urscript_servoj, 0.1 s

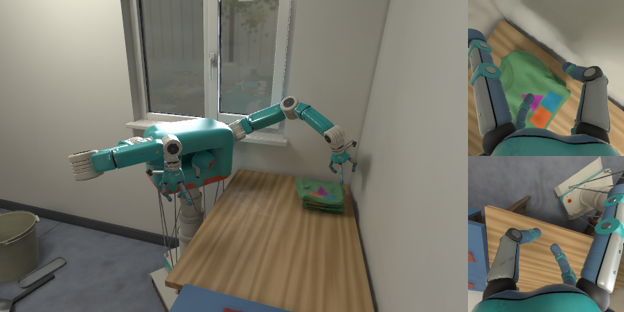R joints 86 70 -56 127 108 -98 -26, 350 -230 998, 0 0 -100, -23 97 0, 26, tips 0 -20 123, 96 0 108, 0 20 123, -96 0 108. L joints 121 68 -135 71 -77 73 46, 554 552 1007, 9 46 -89, 84 45 31, 67, tips 0 41 124, 95 0 109, 0 -39 124, -95 0 110. Torso joints 371. Base. Camera 1249 -574 1560, -76 53 -38, 56 83 3
servoj([1.4952, 1.2291, -0.9797, 2.2203, 1.8900, -1.7078, -0.4453]) # right
rq_move(203) # right
set_thumb([0.000, -0.020, 0.123]) # right
set_index([0.096, 0.000, 0.108]) # right
set_middle([0.000, 0.020, 0.123]) # right
set_ring([-0.096, 0.000, 0.108]) # right
servoj([2.1119, 1.1834, -2.3524, 1.2338, -1.3407, 1.2739, 0.8095]) # left
rq_move(120) # left
set_thumb([0.000, 0.041, 0.124]) # left
set_index([0.095, 0.000, 0.109]) # left
set_middle([0.000, -0.039, 0.124]) # left
set_ring([-0.095, 0.000, 0.110]) # left
set_torso([0.371])
set_base([0.000, 0.000, 0.0000])

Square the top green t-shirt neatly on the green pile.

rq_move(202) # right
set_index([0.097, 0.000, 0.109]) # right
set_middle([0.000, 0.019, 0.123]) # right
set_ring([-0.096, 0.000, 0.109]) # right
servoj([2.0770, 1.2227, -2.2843, 1.2131, -1.3232, 1.3029, 0.7818]) # left
rq_move(19) # left
set_thumb([0.000, 0.069, 0.123]) # left
set_index([0.096, 0.000, 0.109]) # left
set_middle([0.000, -0.068, 0.123]) # left
set_ring([-0.097, 0.000, 0.109]) # left
set_base([0.000, 0.000, 0.0001])
